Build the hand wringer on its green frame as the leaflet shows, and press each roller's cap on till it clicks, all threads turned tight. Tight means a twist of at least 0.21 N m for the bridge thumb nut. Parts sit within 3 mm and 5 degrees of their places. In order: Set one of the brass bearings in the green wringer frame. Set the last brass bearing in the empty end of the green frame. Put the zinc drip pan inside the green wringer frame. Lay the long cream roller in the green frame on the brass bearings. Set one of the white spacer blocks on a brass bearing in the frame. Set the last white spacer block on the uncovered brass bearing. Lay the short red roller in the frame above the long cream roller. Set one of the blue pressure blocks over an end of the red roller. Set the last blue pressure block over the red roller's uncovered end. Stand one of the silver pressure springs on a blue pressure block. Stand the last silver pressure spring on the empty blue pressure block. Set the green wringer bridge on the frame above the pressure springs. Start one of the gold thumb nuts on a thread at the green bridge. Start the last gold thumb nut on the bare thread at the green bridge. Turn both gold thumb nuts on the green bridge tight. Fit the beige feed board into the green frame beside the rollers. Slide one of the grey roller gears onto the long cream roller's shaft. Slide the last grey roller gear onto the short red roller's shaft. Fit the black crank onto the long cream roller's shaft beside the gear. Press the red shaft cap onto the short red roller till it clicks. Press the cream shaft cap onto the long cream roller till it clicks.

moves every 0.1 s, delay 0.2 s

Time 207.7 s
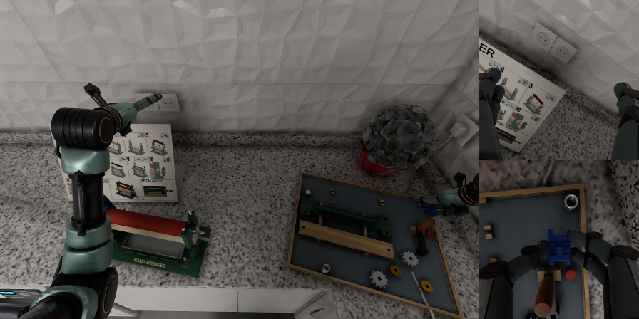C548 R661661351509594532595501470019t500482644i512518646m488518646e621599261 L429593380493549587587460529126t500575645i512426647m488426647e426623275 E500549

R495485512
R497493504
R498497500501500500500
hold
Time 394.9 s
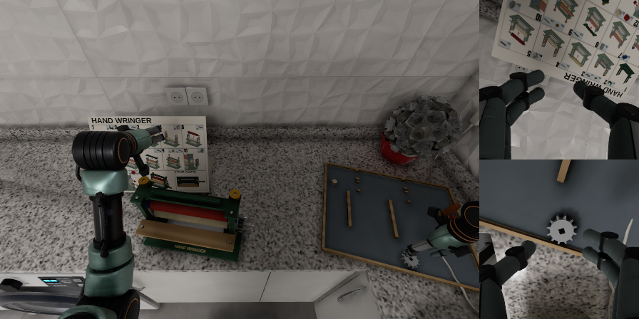C548 R634667310500600500599500510055t500463645i512535647m488535646e635579236 L435609369492562578406522473034t500526645i512475647m488475647e437628267 E500549

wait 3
R498498498
hold
R498498499
hold
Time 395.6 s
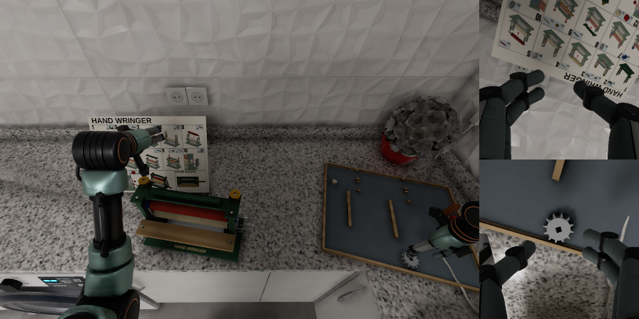C548 R634667310500600500599500510055t500463645i512535647m488535646e635578236 L435609369492562578406522473034t500526645i512475647m488475647e437628267 E500549

hold
R499508499
R499518499499500500500
R498526499
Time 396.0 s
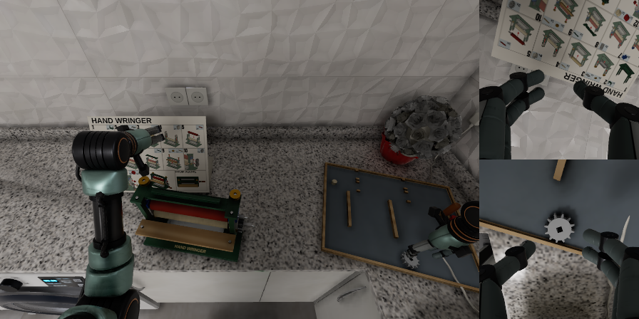C548 R634668310500600500599500510055t500463645i512535647m488535646e634581236 L435609369492562578406522473034t500526645i512475647m488475647e437628267 E500549

R498527499
R498524499
R499517499
R499509499
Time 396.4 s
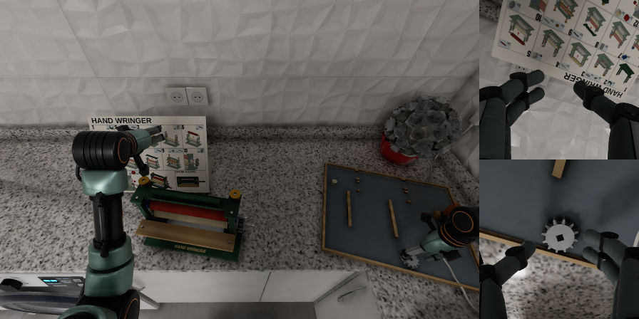C548 R634680310500600499599500510055t500463645i512535647m488535646e626596235 L435609369492562578406522473034t500526645i512475647m488475647e437628267 E500549

hold
hold
hold
hold
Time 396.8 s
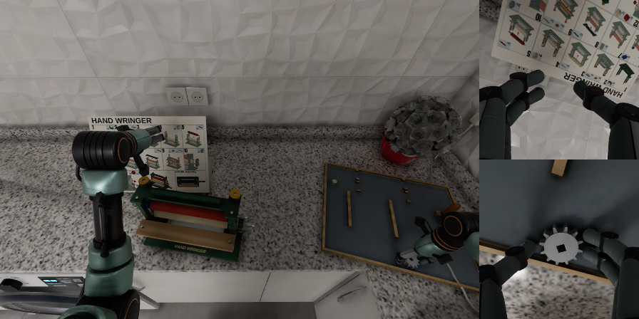C548 R634682310500600499599500510055t500463645i512535647m488535646e625599236 L435609369492562578406522473034t500526645i512475647m488475647e437628267 E500549

hold
R500498499
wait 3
Rt500508500i500492500m500492500
Rt500512500i500488500m500488500
Rt500512500i500488500m500488500
Rt500503500i500497500m500498500
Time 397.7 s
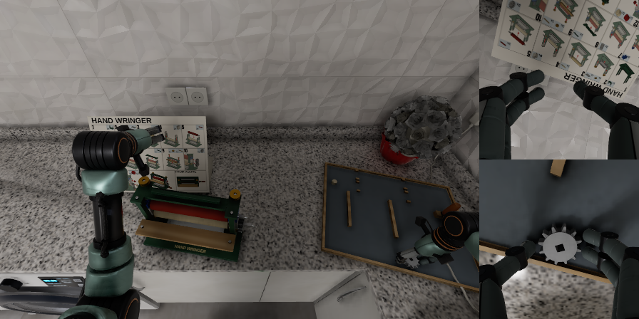C548 R634682310500600499599500510049t500467645i512532647m488532646e625599236 L435609369492562578406522473034t500526645i512475647m488475647e437628267 E500549

Rt500511497i500492498m500493498
Rt500520492i500485495m500485495
Rt500526489i500480493m500480493
Rt500524490i500480493m500481494
R499493500t500525490i500479493m500480494
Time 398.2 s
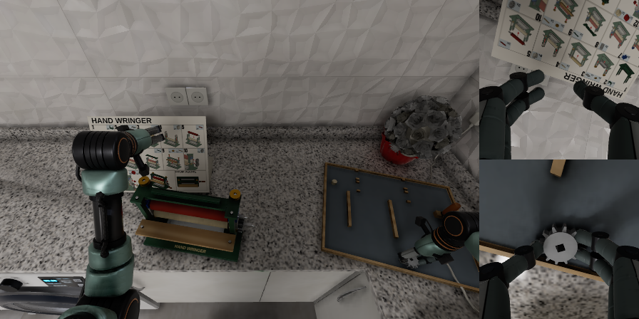C548 R634682310500600499599500510032t500476644i512525646m488525646e625599235 L435609369492562578406522473034t500526645i512475647m488475647e437628267 E500549

R499483500
R494474501501498502500t500524490
R485469503501495506500
R472474508502492511500
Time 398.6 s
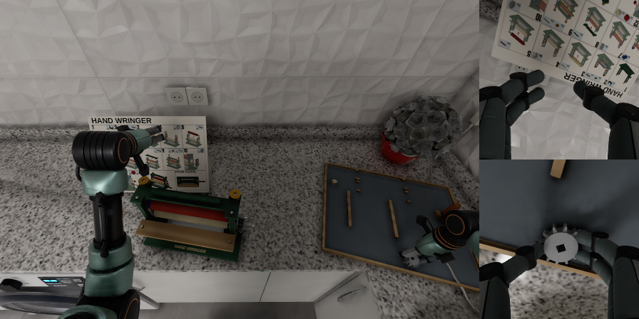C548 R634678311500600499599500510032t500476644i512525646m488525646e628594235 L435609369492562578406522473034t500526645i512475647m488475647e437628267 E500549

R461484513504488516500
R453493515506485519500
R450495515507484520500
R449495514508484520500
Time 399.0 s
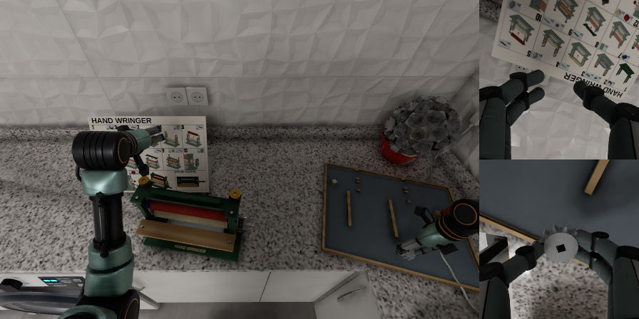C548 R619670316479598503594520527032t500476644i512525646m488525646e629592237 L435609369492562578406522473034t500526645i512475647m488475647e437628267 E500549

R450495513508485520500
R450495512509486520500
R449495512509486520500
R449494511510487519500
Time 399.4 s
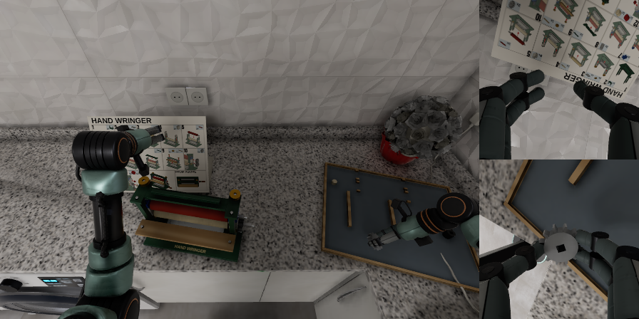C548 R597668322451587506577540550032t500476644i512525646m488525646e621603240 L435608369492562578406522473034t500526645i512475647m488475647e437628267 E500549

R449494511511487520500
R448493510511488520500
R449493509511489519500
R448492508511490519500
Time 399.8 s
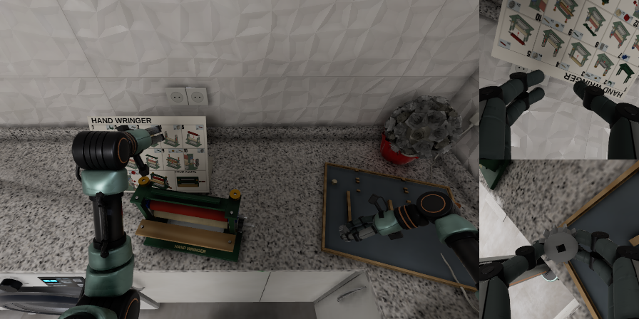C548 R579666326430571506556549567032t500476644i512525646m488525646e611614245 L435609369492562578406522473034t500526645i512475647m488475647e438628267 E500549

R449493507512491519500
R448492506513492519500
R447492504513494519500
R447492502513496519500
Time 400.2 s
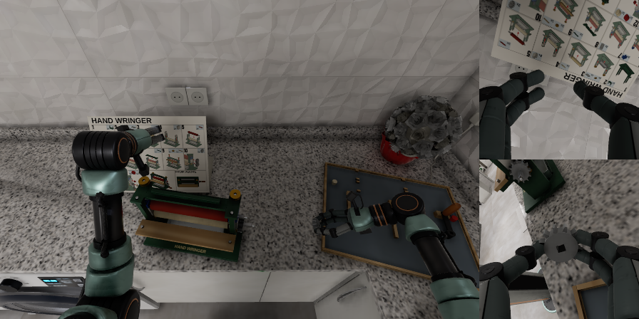C548 R557663330413548505532549581032t500476644i512525646m488525646e597622249 L435609369492562578406522473034t500526645i512475647m488475647e438628267 E500549

R448491499514498519500
R450490494515502518500
R453490486516506518500
R459492485514507516500
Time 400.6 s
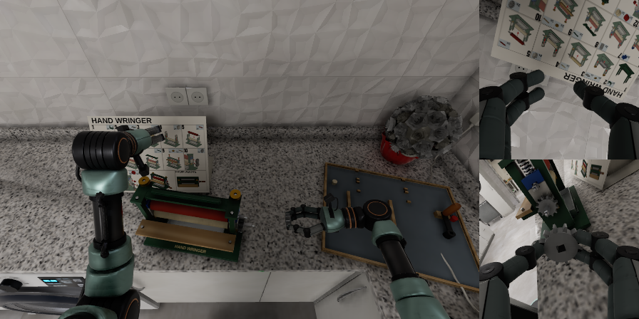C548 R535660331403522507515538591032t500476644i512525646m488525646e583628248 L435609369492562578406522473034t500526645i512475647m488475647e438628266 E500549

R469494491509505510500
R480497497
R491499499501501501500
hold
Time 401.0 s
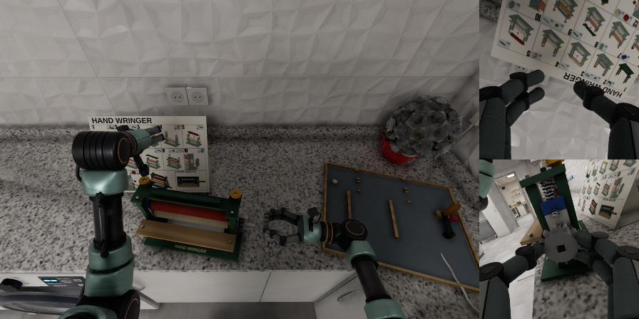C548 R519656328401501517517525595032t500476644i512525646m488525646e573631242 L435609369492562578406522473034t500526645i512475647m488475647e438628267 E500549

hold
hold
hold
hold
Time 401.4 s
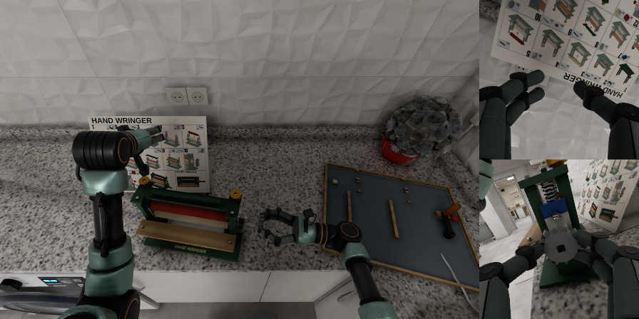C548 R518657327402501518517525595032t500476644i512525646m488525646e573631241 L435609369492562578406522473034t500526645i512475647m488475647e438628266 E500549

R500499499
hold
hold
hold
R497495499
